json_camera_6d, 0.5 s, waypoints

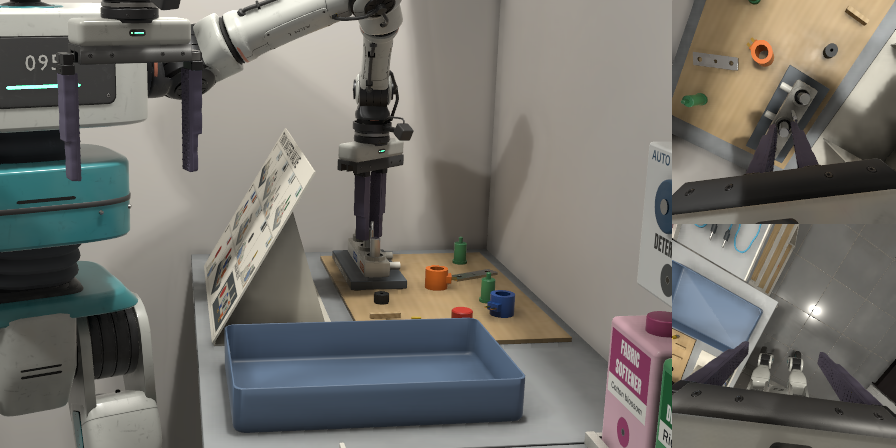R -233 -68 1243, -2 97 24, -87 10 -48, 128. L 60 14 1966, -2 97 24, -68 16 -72, 26. Base. Camera 566, 2 -97 -24
{"right": {"position": [-0.233, -0.068, 1.243], "rotation": [0.492, 0.218, -0.843, -0.870, 0.100, -0.482], "gripper": 0.128}, "left": {"position": [0.060, 0.014, 1.966], "rotation": [0.734, 0.176, -0.656, -0.678, 0.159, -0.717], "gripper": 0.026}, "base": [0.000, 0.000, 0.000]}

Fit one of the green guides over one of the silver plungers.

{"right": {"position": [-0.234, -0.068, 1.243], "rotation": [0.492, 0.218, -0.843, -0.870, 0.100, -0.482], "gripper": 0.128}, "left": {"position": [0.083, -0.045, 1.934], "rotation": [0.687, 0.189, -0.701, -0.726, 0.147, -0.672], "gripper": 0.043}, "base": [0.000, 0.000, 0.000]}
